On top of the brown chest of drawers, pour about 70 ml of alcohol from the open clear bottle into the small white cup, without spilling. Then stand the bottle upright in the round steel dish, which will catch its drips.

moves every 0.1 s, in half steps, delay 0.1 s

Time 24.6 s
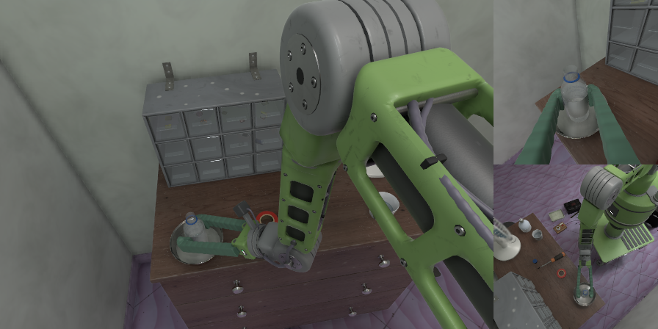C546 R452673351424550541548500588056e518536307

hold
hold
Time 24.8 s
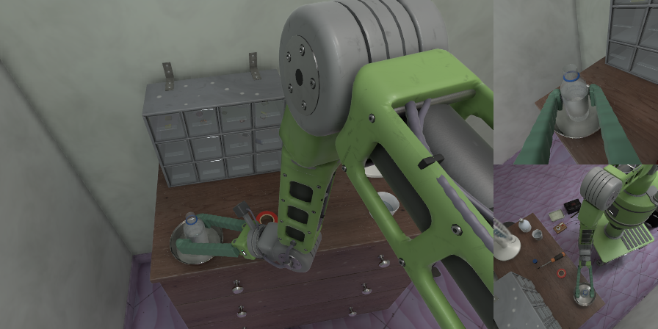C546 R452673351424550541548500588071e518536307

hold
R500500500500500500540
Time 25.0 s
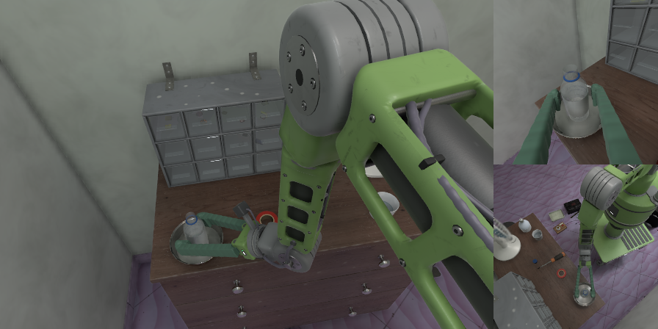C546 R452673351424550541548500588072e518536307

R505496497500500500540
R510490494500500500540
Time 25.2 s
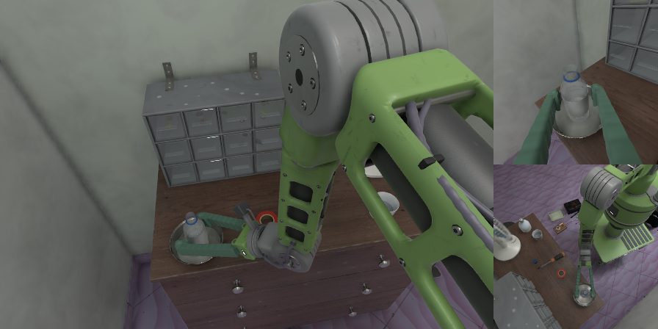C546 R452673351424550541548500588072e518535307

R521480488501500502540
R533474481500500500540
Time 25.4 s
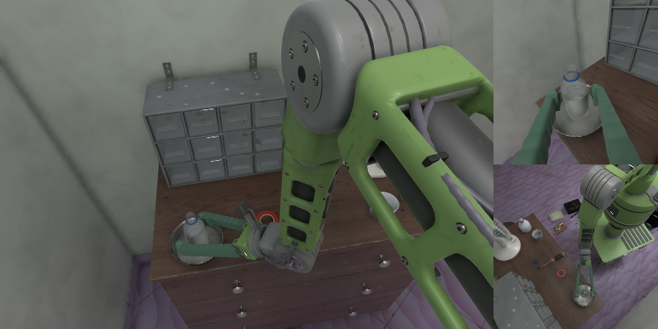C546 R454672350424550542548500588080e520534307

R542466476500500500540
R547460474500500500540
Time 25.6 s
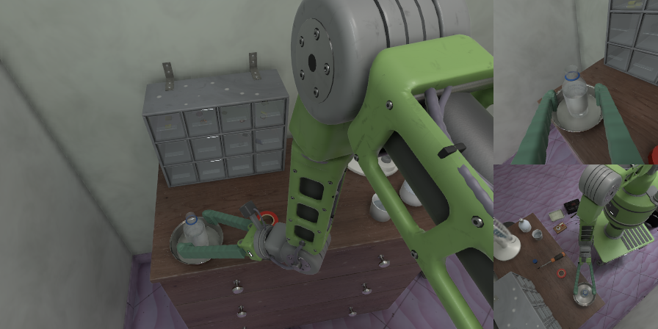C546 R458668348424550542548500587097e523530306

R551458472500500500539
R553458472
